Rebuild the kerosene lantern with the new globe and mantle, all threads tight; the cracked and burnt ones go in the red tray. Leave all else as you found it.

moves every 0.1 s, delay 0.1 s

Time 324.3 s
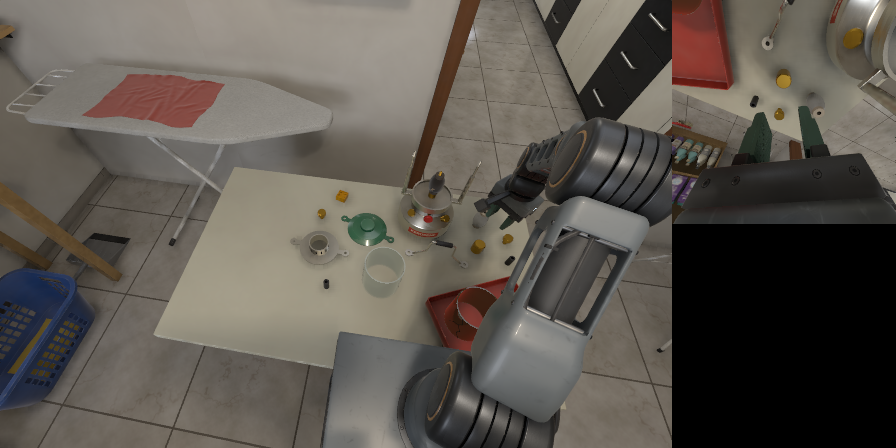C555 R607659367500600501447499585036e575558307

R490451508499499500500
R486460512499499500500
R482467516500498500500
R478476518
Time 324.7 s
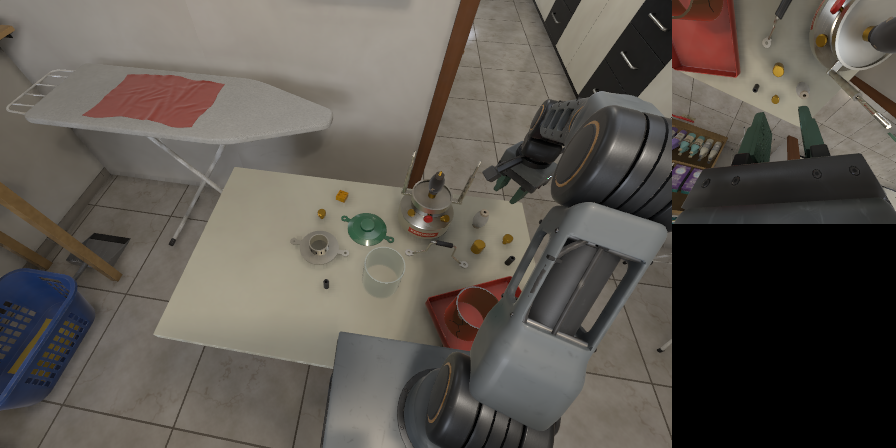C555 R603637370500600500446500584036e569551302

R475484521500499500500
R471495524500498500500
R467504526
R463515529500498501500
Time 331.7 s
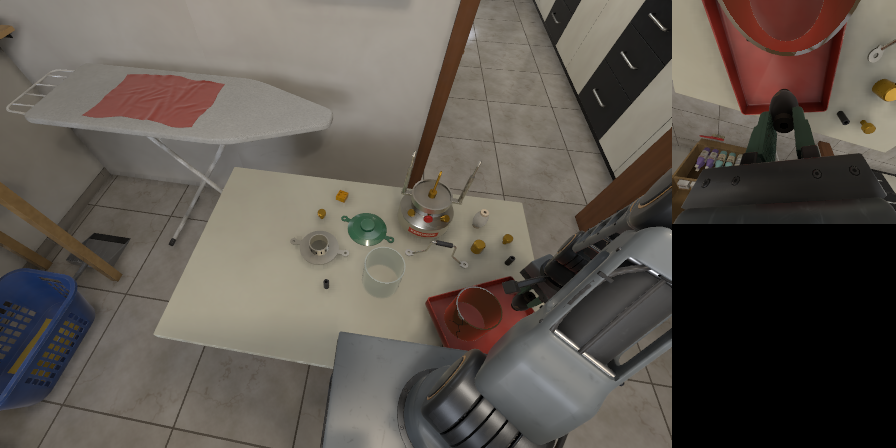C555 R615673318500600501462500593023e584550289

R499516497500501500500
R499521498
R500521499
R500517500
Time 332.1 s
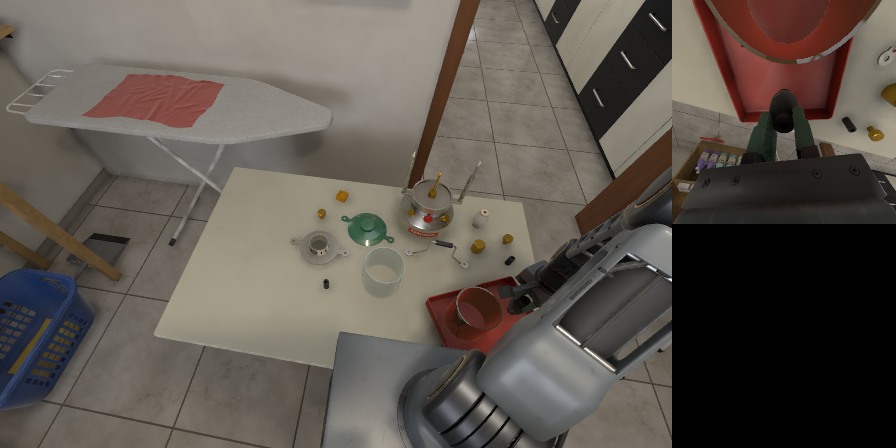C555 R615679318500600500463500593023e587553292

R500512500
R500507500
R500505500
hold
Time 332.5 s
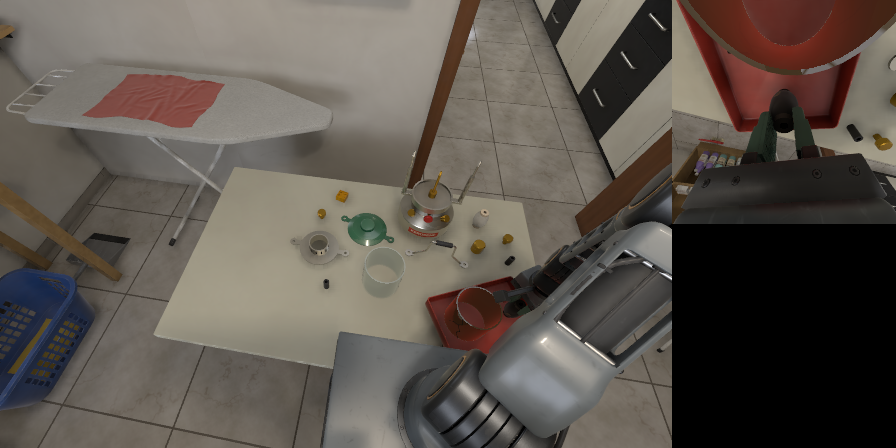C555 R615684317500600500463500593023e590557294

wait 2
R499500500500500500513
hold
R500500500
hold
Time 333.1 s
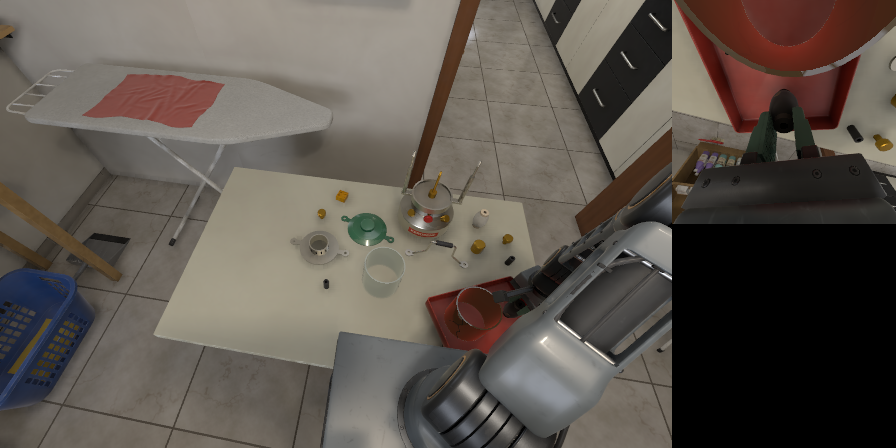C555 R615684318501600501463500593024e590557295

hold
hold
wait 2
R500491500
R500482501
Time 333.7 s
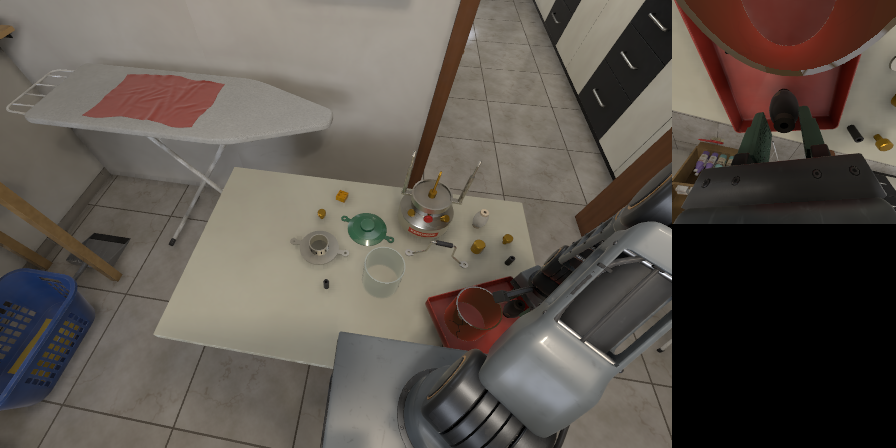C555 R615684318501600501463500593036e590557295

R500478507500499500500
R500479517500498500500
R500482534500497500500
R500485549500496500500
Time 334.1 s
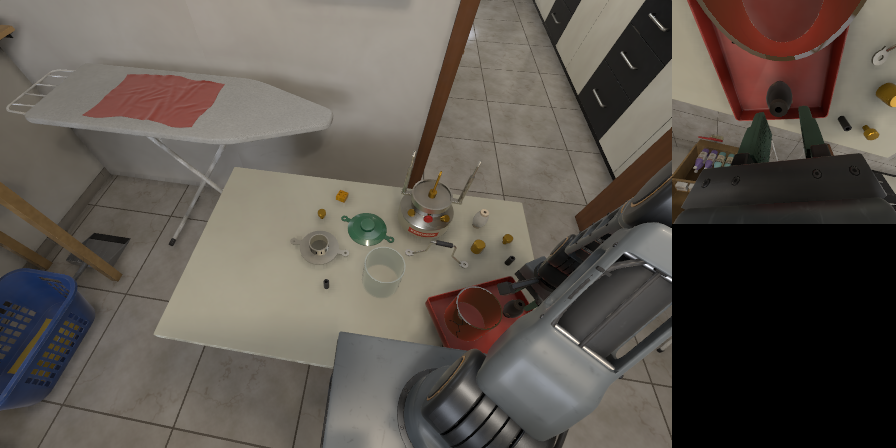C555 R615676321501600501462500592036e585552292

R500490560500495501500
R500494565500496501500
R500498567500496500500
R500501567500496500500
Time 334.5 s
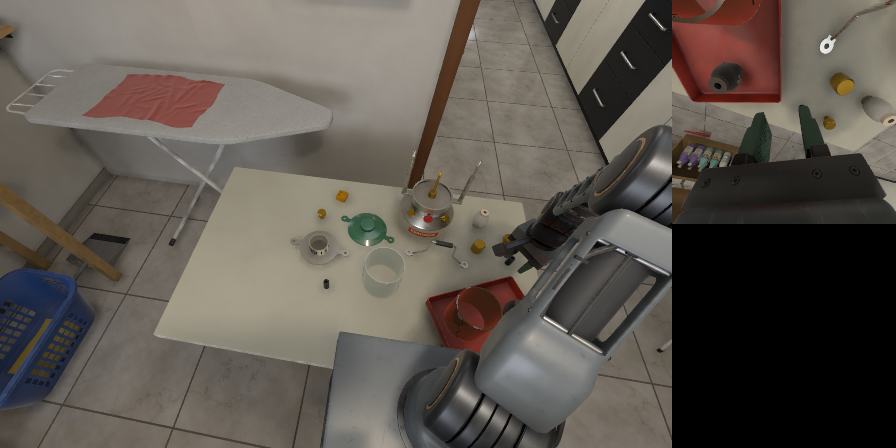C555 R615671344500600500456500590036e582557301

R499504567500496500500
R500506565501497500500
R500509559501497500500
R500511550501496500500
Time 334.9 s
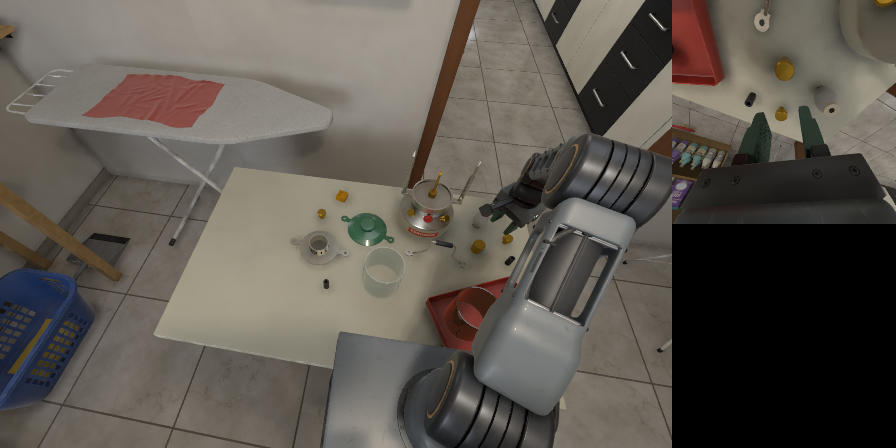C555 R615672372500600500451500587036e582571314

R500511535
R500509521501498500500
R501507510
R501505505
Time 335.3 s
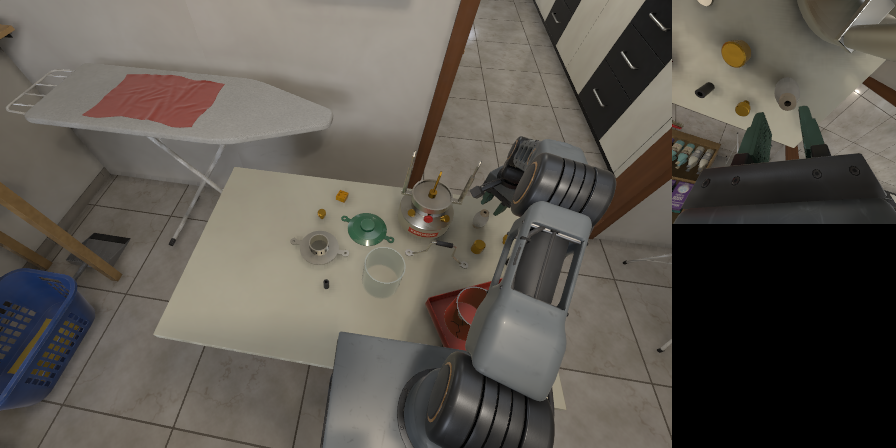C555 R615676388500600500448500585036e582585322

R501503502
hold
hold
hold
hold
